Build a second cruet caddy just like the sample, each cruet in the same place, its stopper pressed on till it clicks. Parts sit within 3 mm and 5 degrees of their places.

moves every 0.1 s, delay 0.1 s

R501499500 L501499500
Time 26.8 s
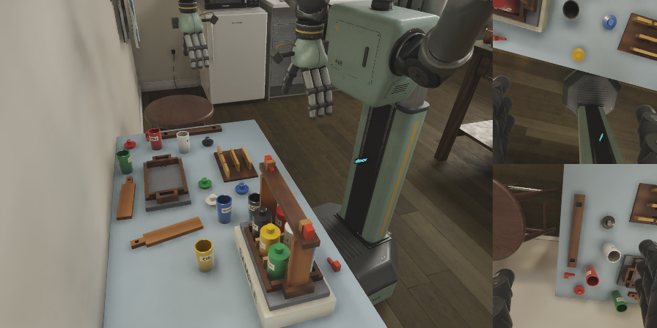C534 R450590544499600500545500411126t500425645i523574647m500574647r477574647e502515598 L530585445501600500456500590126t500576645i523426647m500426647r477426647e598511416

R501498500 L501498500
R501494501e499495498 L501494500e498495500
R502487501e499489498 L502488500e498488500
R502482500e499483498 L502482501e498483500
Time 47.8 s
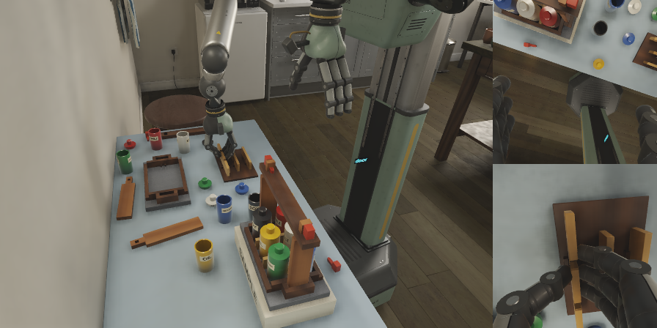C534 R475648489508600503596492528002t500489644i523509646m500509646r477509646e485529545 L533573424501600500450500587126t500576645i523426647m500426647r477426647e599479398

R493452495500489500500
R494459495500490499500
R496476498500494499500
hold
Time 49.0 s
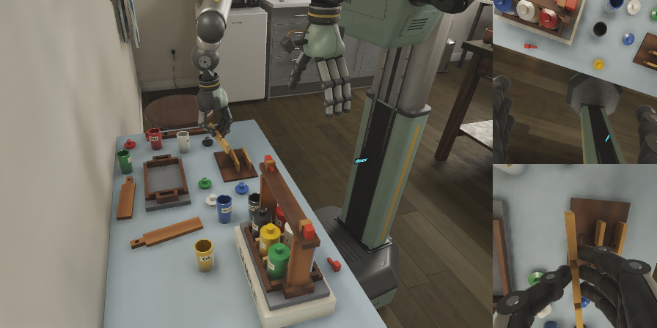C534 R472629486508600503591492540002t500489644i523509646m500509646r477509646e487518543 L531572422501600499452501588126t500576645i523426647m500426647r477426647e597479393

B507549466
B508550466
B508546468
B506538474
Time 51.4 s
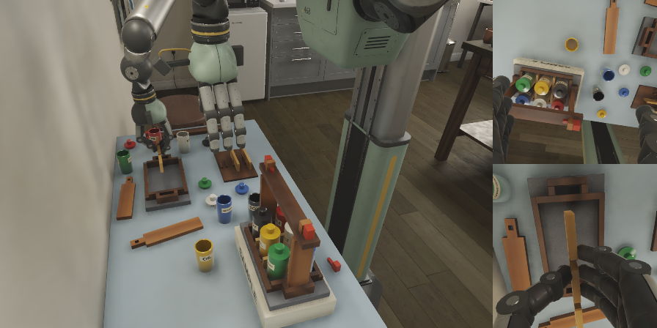C534 R431629463507600503596492528002t500489644i523509646m500509646r477509646e453518519 L482572392500600500464500593126t500576645i523426647m500426647r477426647e543479356

hold
hold
hold
hold
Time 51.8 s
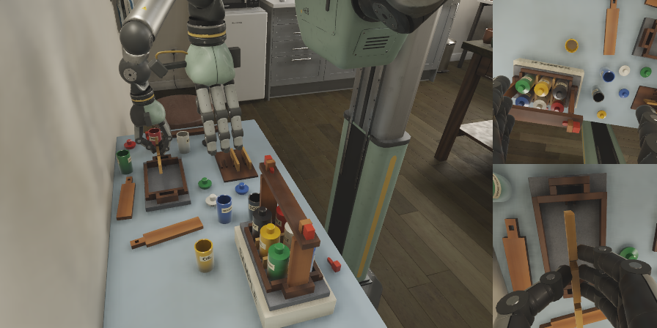C534 R431629463508600503596492528002t500489644i523509646m500509646r477509646e453518519 L481573392501600500464500593126t500576645i523426647m500426647r477426647e543479356

hold
R502507503
R502516505t500521489
R503523507
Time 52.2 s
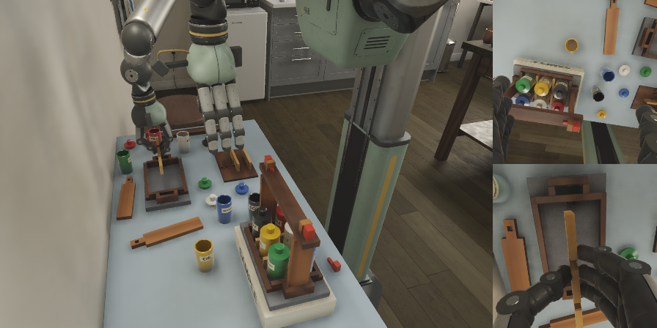C534 R431632464508600503596492528002t500489644i523509646m500509646r477509646e453521519 L482573392500600500464500593126t500576645i523426647m500426647r477426647e543479356

R503524506499501500500
R503520504
R502514502
R501507501
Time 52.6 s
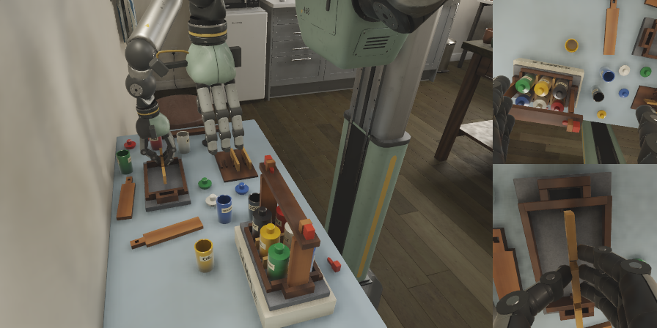C534 R432641465508600502596492527002t500489644i523509646m500509646r477509646e453527519 L482573392501600500464500593126t500576645i523426647m500426647r477426647e543479356

hold
hold
hold
R501500501
R500502501498500499500
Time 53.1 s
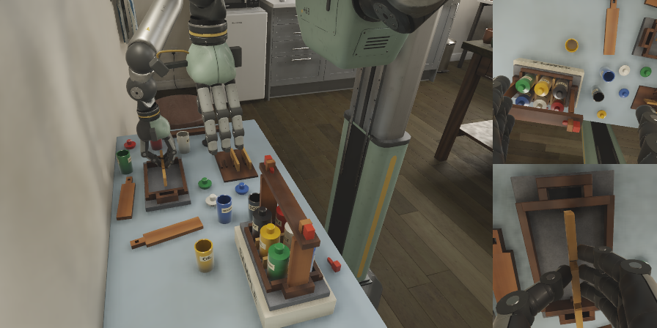C534 R432642465508600502596492527002t500489644i523509646m500509646r477509646e453527519 L482573392500600500464500593126t500576645i523426647m500426647r477426647e543479356

R500504502497500497500
R500505502497500497500
R500505502498500497500
R499503503
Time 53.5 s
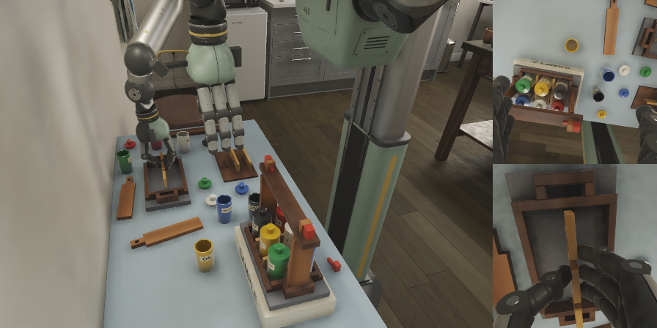C534 R431645465512599498596488527002t500489644i523509646m500509646r477509646e453530520 L482573392501600500464500593126t500576645i523426647m500426647r477426647e543479356

R499502504499500500500
R500503503501500501500
R501505501503500501500
R501506500503500501500
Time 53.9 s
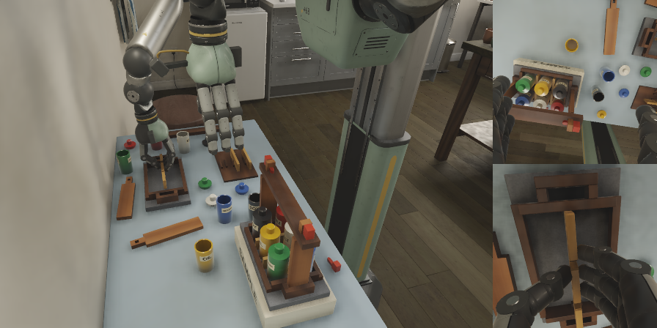C534 R431646465512599500596489527002t500489644i523509646m500509646r477509646e453531519 L482573392500600500464500593126t500576645i523426647m500426647r477426647e543479356

R501505500503500501500
R501504500
R502503500501500500500
R504502501e501509498
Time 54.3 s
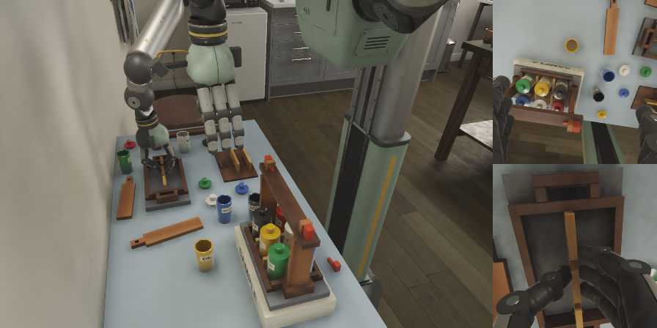C534 R431649465511599503596488527002t500489644i523509646m500509646r477509646e454532515 L482573392501600500464500593126t500576645i523426647m500426647r477426647e543479356

R505500502e500508502
R505501503
R503501502
R501502501
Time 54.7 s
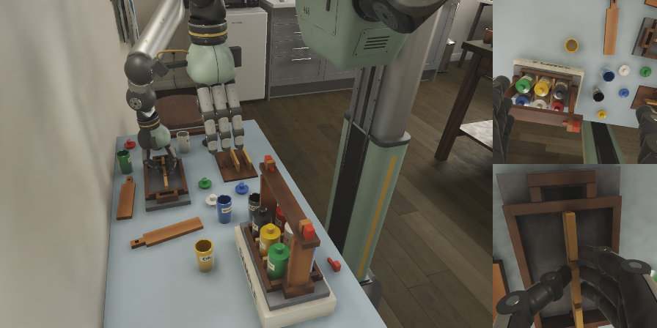C534 R432649465511599503596489527002t500489644i523509646m500509646r477509646e454534517 L482573392501600500464500593126t500576645i523426647m500426647r477426647e543479356

R500504501
R500504501
R500502501
hold
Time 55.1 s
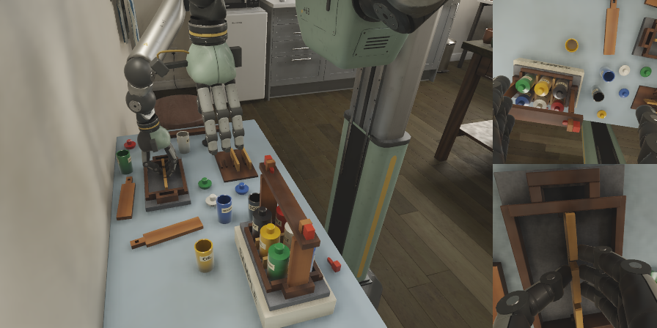C534 R432651465511599503596488527002t500490644i523509646m500509646r477509646e455535516 L482573392500600500464500593126t500576645i523426647m500426647r477426647e543479356

hold
Rt500510495i500493497m500493497r500493497
Rt500501500i500499500m500499500r500499500
Rt500499500i500501500m500501500r500501500
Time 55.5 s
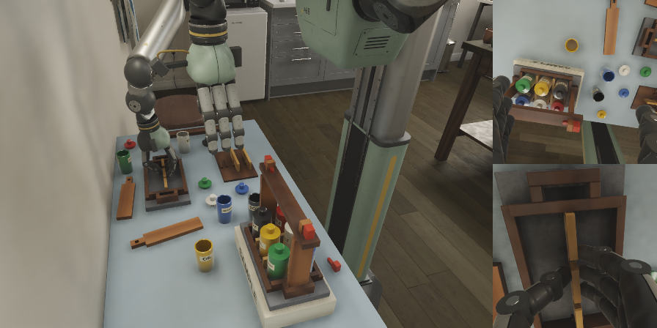C534 R432650465511599503596488527004t500488645i523510647m500510646r477509646e455535516 L482573392500600500464500593126t500576645i523426647m500426647r477426647e543479356

hold
R501500501t500500499i500501500m500501500r500501500
Rt500499500i500501500m500501500r500501500
Rt500497500i500503500m500503500r500503500
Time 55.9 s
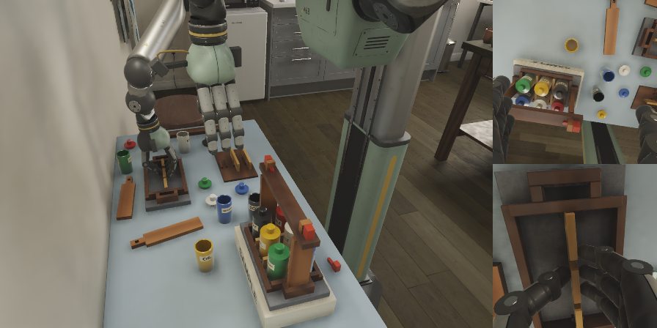C534 R432651465511599503596488527007t500487645i523512647m500512647r477512647e455536516 L482573392501600500464500593126t500576645i523426647m500426647r477426647e543479356

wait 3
Rr500501500
hold
hold
R501491501t500497500i500503500m500503500r500503500
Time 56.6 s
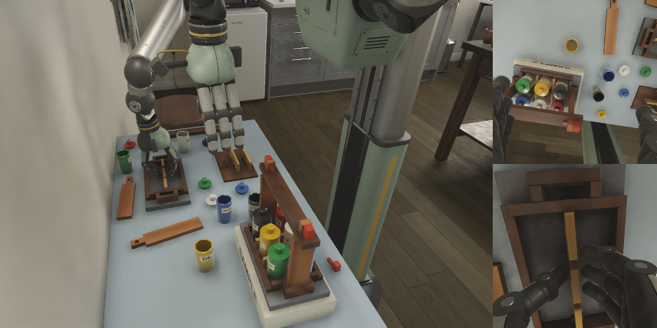C534 R432651465511599503596488527012t500484645i523514647m500514647r477514647e455536516 L482573392500600500464500593126t500576645i523426647m500426647r477426647e543479356

R501484501t500496500i500504500m500504500r500504500
R501483502
R501487502
hold
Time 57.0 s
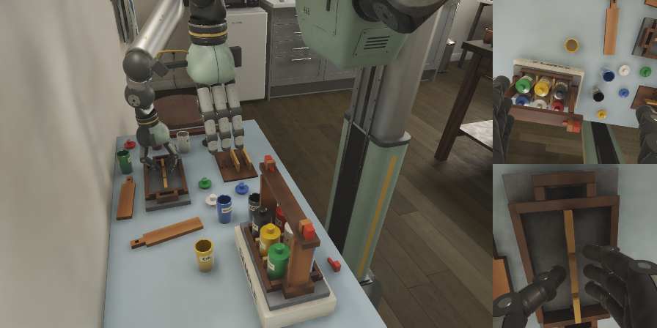C534 R432645465511599503596489527019t500481645i523518647m500518647r477518647e454531518 L482573392500600500464500593126t500576645i523426647m500426647r477426647e543479356

R500497501
hold
R501499501
Ri500501500m500501500
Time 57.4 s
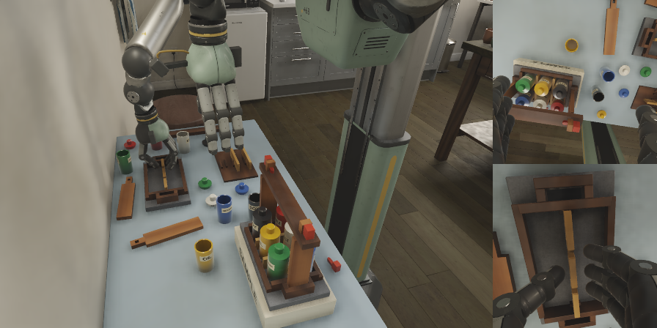C534 R432644465511599503596488527020t500480645i523518647m500518647r477518647e454531518 L482573392501600500464500593126t500576645i523426647m500426647r477426647e543479356

Rt500492503i500513503m500508502r500512503
Rt500477506i500536504m500526505r500539504
Rt500455503i500559496m500540503r500563494
Rt500454498i500562486m500546497r500568481
Rt500464495i500544484m500533495r500548479
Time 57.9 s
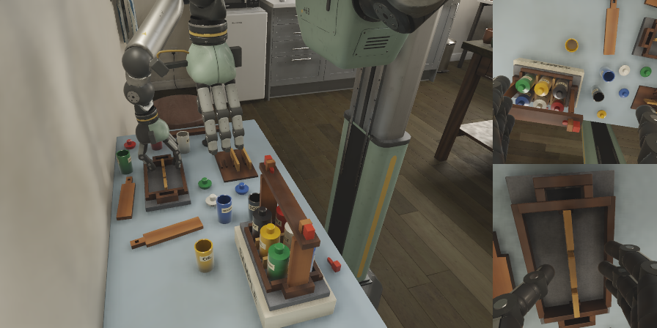C534 R432644465511599503596488527092t500446650i523572647m500555651r477576645e454531518 L482573392501600500464500593126t500576645i523426647m500426647r477426647e543479356

Ri500523488
Rt500489497i500513491m500507498r500510492
Ri500510492
R502497502500499501500t500499499m500499500
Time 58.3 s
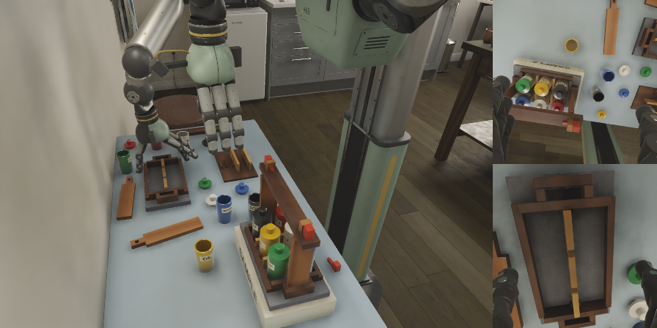C534 R432644465511599503596488527126t500426646i523597634m500573647r477601630e454531518 L482573392501600500464500593126t500576645i523426647m500426647r477426647e543479356

R507488504500495501500t500504499m500495499
R515478507499489500500t500508499m500492499
R530477514497475501500t500505499m500496499
R545481521496463501500t500503500m500496500
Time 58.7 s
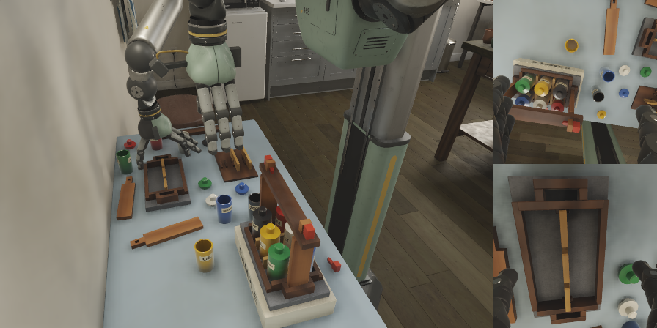C534 R436638467509599504591490539118t500431645i523602629m500566647r477602629e452524524 L481573392501600500464500593126t500576645i523426647m500426647r477426647e543479356

R551488523496457501500t500502500
R552493522496455501500t500500501m500496501e500479514
R551497522497455501500t500508502i500497503m500484502r500497503e500487512
R550499522498455501500t500501500i500501500m500499500r500501500e499498513
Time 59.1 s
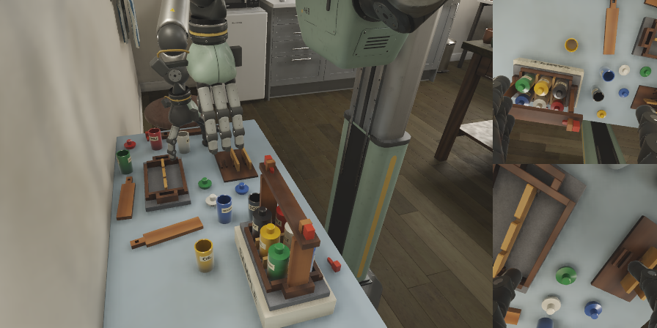C534 R457634476505600503549496587113t500433646i523602629m500563647r477602629e451515533 L482573392500600500464500593126t500576645i523426647m500426647r477426647e543479356

R552501523498455502500t500504501i500500501m500495501r500500501e499508511
R552502522499457502500t500499499i500501499m500508499r500501499e499513505
R547503520499466501500t500499499m500505499
R535505515500478501500
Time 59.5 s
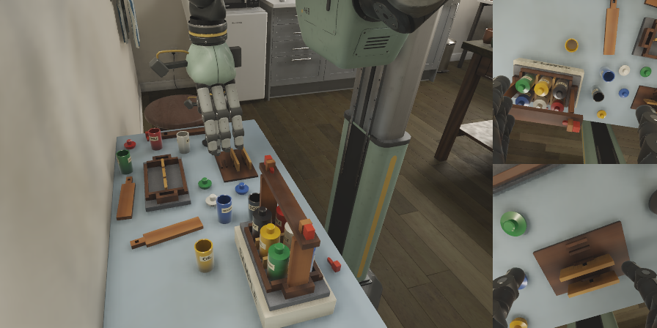C534 R481635486500600502482498598108t500435646i523602630m500561647r477602630e451519535 L482573392501600500464500593126t500576645i523426647m500426647r477426647e543479356

R519509509500489500500
R508512503
R501508501
hold
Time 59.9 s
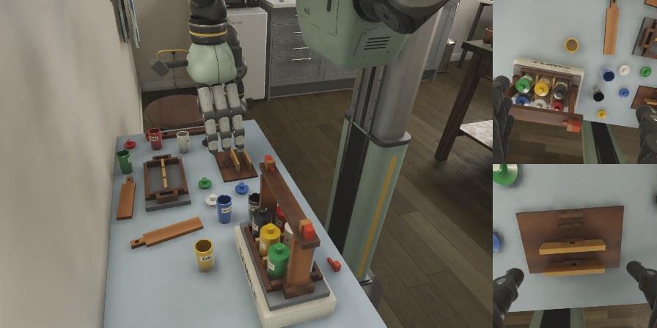C534 R486639488499600502472498596110t500435645i523602629m500563647r477603629e451523534 L482573392500600500464500593126t500576645i523426647m500426647r477426647e543479356

hold
hold
R501512500500500501500e499513500
R500524500e501530504
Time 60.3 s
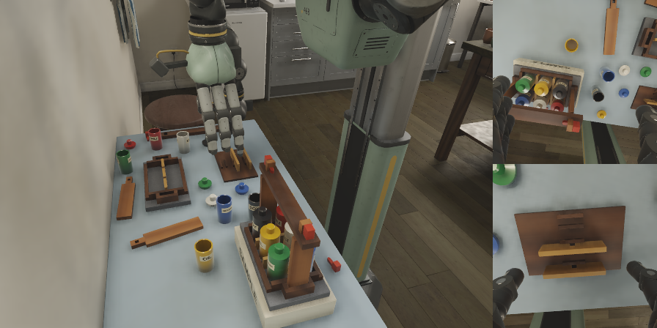C534 R486639488499600502472498596111t500435645i523602629m500563647r477603629e451525534 L482573392500600500464500593126t500576645i523426647m500426647r477426647e543479356

R500528501e502532505
R500524501500501500500t500502500m500499500
R501518501t500506500m500495500
R502511501t500509500m500492500e502514503
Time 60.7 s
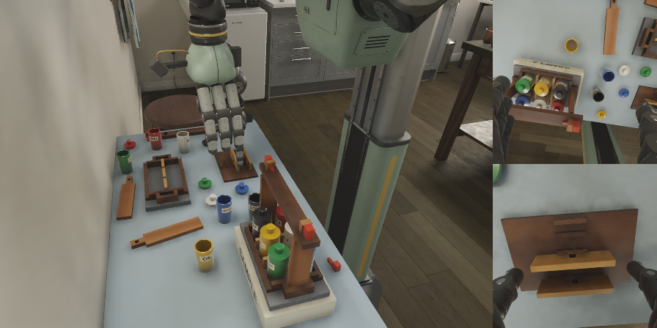C534 R485651488499600502473498596109t500436645i523602629m500563647r477603629e452535534 L481573392501600500464500593126t500576645i523426647m500426647r477426647e542479356

R501505501t500510500m500490500e502511505
Rt500501500i500499500m500496501r500499501
Rt500508501i500496503m500484501r500496504
R501500501t500518501i500494505m500468499r500494505
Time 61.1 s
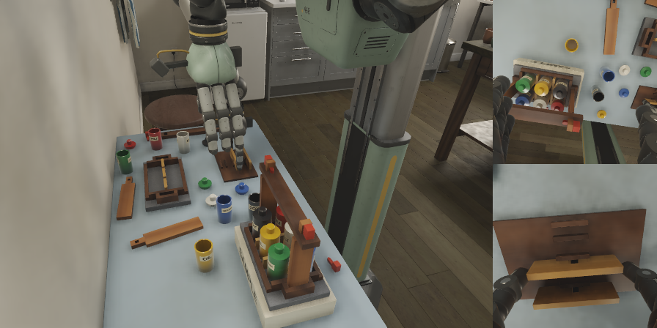C534 R486653488499600502473498596097t500442645i523601630m500556647r477602629e452538536 L482573392500600500464500593126t500576645i523426647m500426647r477426647e543479356

Rt500525500i500494505m500462497r500494505
Ri500494505m500465497r500494505
Rt500529498i500493505m500462494r500494505
Ri500493504r500493505
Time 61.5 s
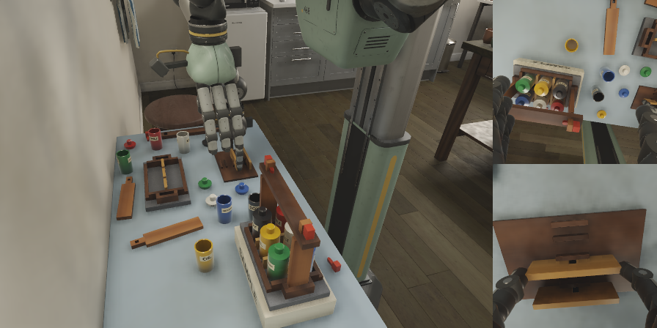C534 R486653488499600502473498596092t500443646i523594636m500553647r477595636e452538536 L482573392501600500464500593126t500576645i523426647m500426647r477426647e543479356

R501500500i500493504
Rt500527499i500493504m500460495
Rt500526499i500494504r500496502
Rt500525499i500494503m500461495r500496502
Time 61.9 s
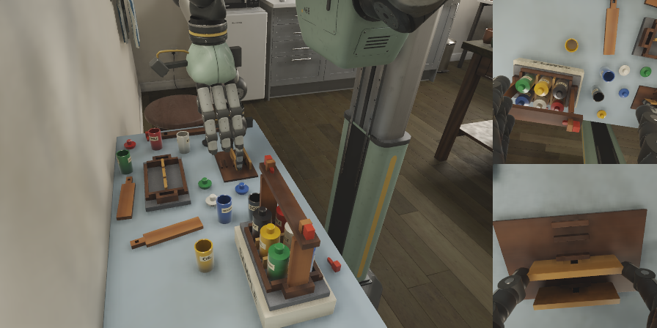C534 R486653488499600502473498596093t500444645i523586641m500554647r477589640e452538536 L482573392501600500464500593126t500576645i523426647m500426647r477426647e543479356

Rt500524499i500494503r500495503
Ri500494503m500463496r500495503
R500496501t500523499r500495502
R500489501m500464497r500498501
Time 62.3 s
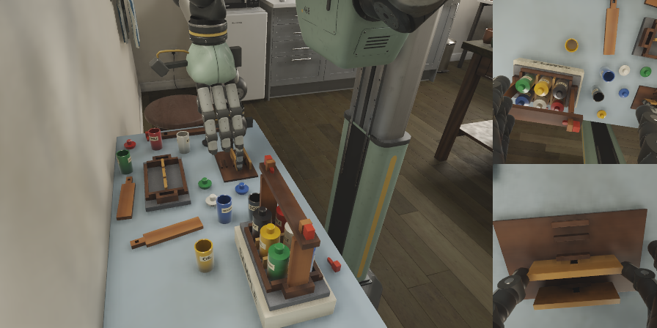C534 R486652488499600502473498596093t500444645i523579645m500554647r477582644e452538536 L482573392501600500464500593126t500576645i523426647m500426647r477426647e543479356

R494480498500504501500t500524500m500462496r500498501
R482474494500512501500t500526499m500460495r500497501
R469475489500524500500r500498501
R457479485499535500500t500527499m500460495r500498501
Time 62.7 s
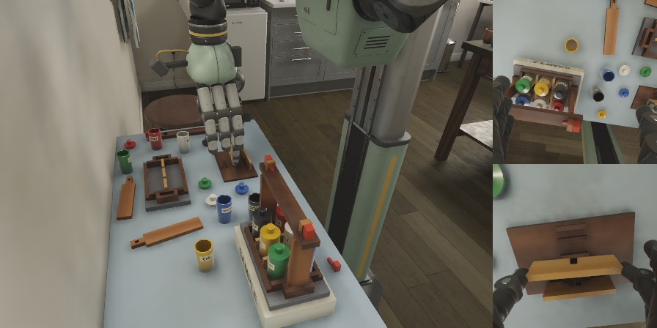C534 R480644486498600502485498599093t500444645i523578645m500554647r477579645e451531538 L482573392500600500464500593126t500576645i523426647m500426647r477426647e543479356

R452483483499541500500r500499500
R453487484500543500500
R453489484500544500500e500499497
R454491484500543500500e500501493
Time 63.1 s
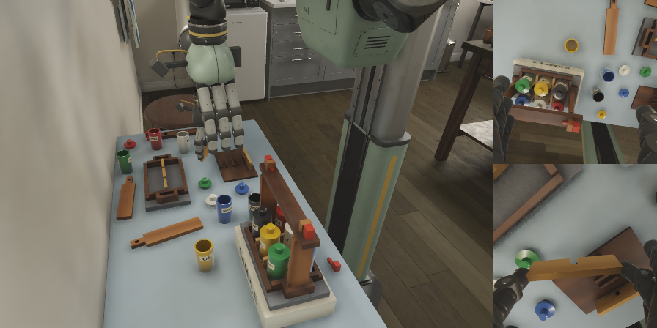C534 R457637478500600502553498585093t500444645i523578645m500554647r477578645e451529540 L481573392501600500464500593126t500576645i523426647m500426647r477426647e542479356

R452493483500543501500e500503487
R450495482500542501500e501505483
R456499484500536501500e502507481
R467506488500525500500
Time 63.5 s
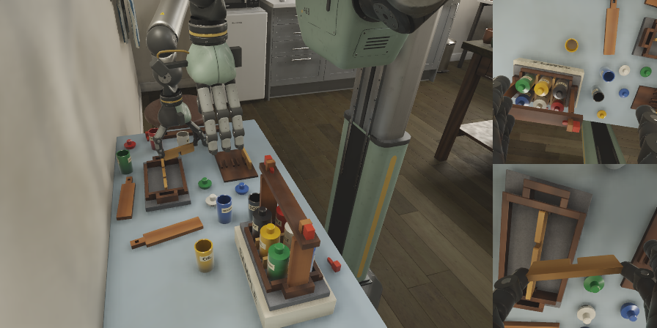C534 R438635471501600501590498544093t500444645i523578645m500554647r477578645e451531533 L482573392500600500464500593126t500576645i523426647m500426647r477426647e543479356

R480512493500514500500
R492513498
R500510501
R502504502499500501500
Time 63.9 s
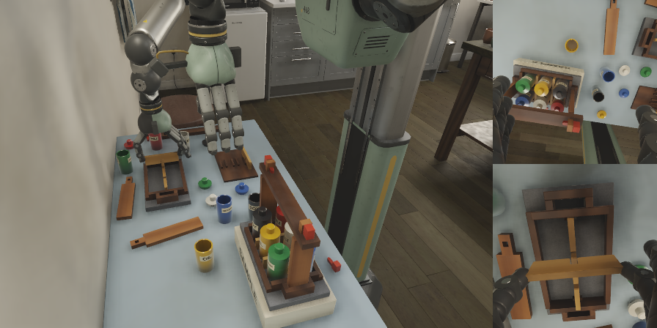C534 R431640468502600501596498527093t500444645i523578645m500554647r477578645e452535529 L482573392501600500464500593126t500576645i523426647m500426647r477426647e543479356

hold
hold
R500499501
R500500501
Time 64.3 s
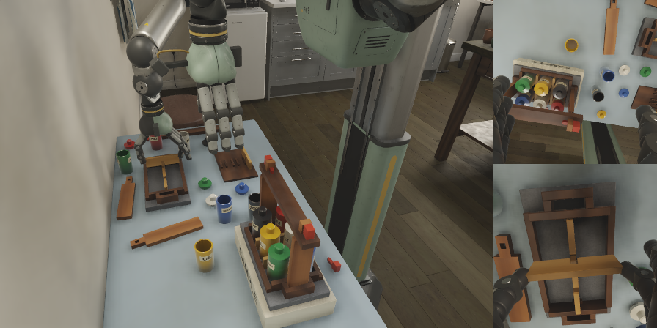C534 R431641468501600500596499527093t500444645i523578645m500554647r477578645e452535529 L482573392500600500464500593126t500576645i523426647m500426647r477426647e543479356

R501503501
R501505501
R501505501500501500500
R501505501
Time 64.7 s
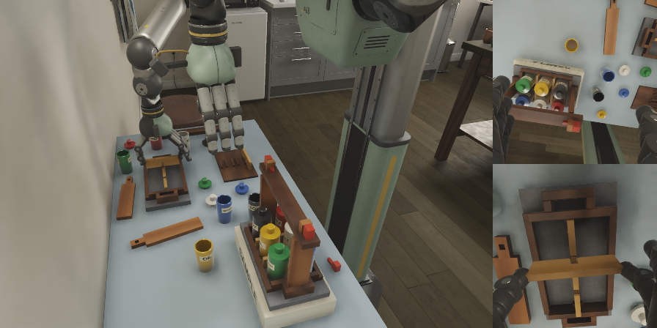C534 R431642468501600501596499527093t500444645i523578645m500554647r477578645e452536529 L482573392501600500464500593126t500576645i523426647m500426647r477426647e543479356

R501505501
R501505501
R501504501
R501504501
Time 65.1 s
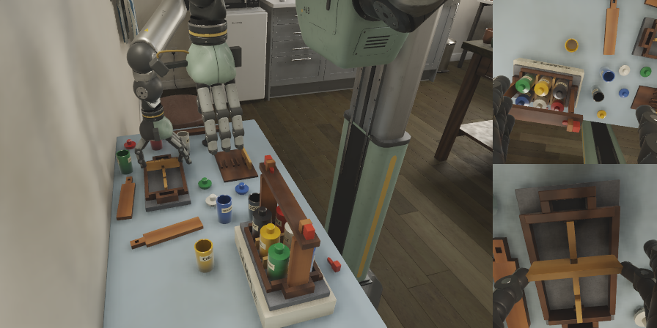C534 R431645468501600501597498526093t500444645i523578645m500554647r477578645e453538528 L482573392501600500464500593126t500576645i523426647m500426647r477426647e543479356

R501505501
R501505501
R501505501
R501505501
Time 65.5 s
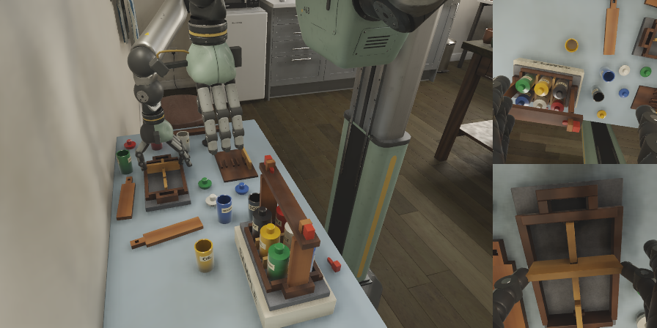C534 R431647468501600501597498526093t500444645i523578645m500554647r477578645e453539527 L482573392501600500464500593126t500576645i523426647m500426647r477426647e543479356

R501505501
R500505501
R500505501
R501504501
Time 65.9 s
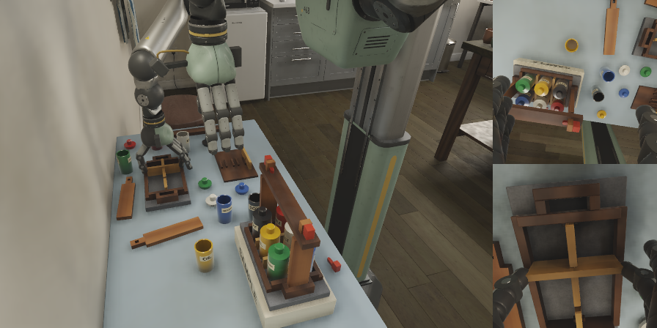C534 R431650468501600501596498526093t500444645i523578645m500554647r477578645e453541527 L482573392500600500464500593126t500576645i523426647m500426647r477426647e543479356

hold
hold
R501500502500500500500t500520500m500469498
Rt500507501m500490501
Rt500499500m500500501
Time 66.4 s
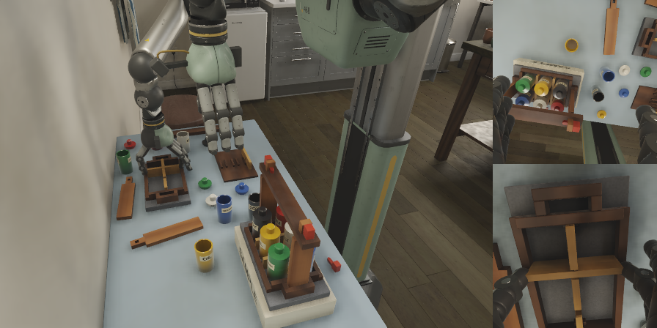C534 R431650468502600501597498526095t500442645i523578645m500555647r477578645e453541527 L482573392501600500464500593126t500576645i523426647m500426647r477426647e543479356

Rm500501500
hold
R501499501t500499500m500500499
Rm500499500
Rm500500501
R501498501
hold
Rt500495500i500525484m500503499r500525484
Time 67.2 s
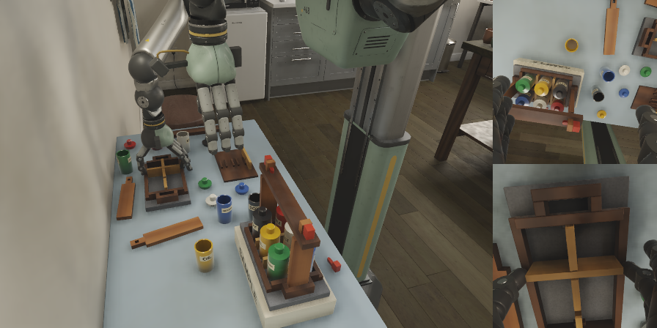C534 R431650468502600501597498526099t500441645i523578645m500557647r477578645e453541527 L482573392501600500464500593126t500576645i523426647m500426647r477426647e543479356

Rt500497500m500502499
Rt500500501i500518488m500493500r500518488
Rt500497500i500507494m500501500r500507494
R501495501m500506500
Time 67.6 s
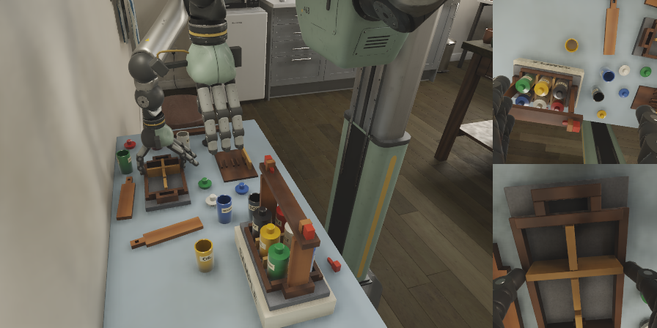C534 R431650468502600501597498526100t500438645i523601631m500556647r477601631e453541527 L482573392500600500464500593126t500576645i523426647m500426647r477426647e543479356

R501487501m500509500
R506477503500496500500m500505500
R516469507500488500500
R532468512500477500500
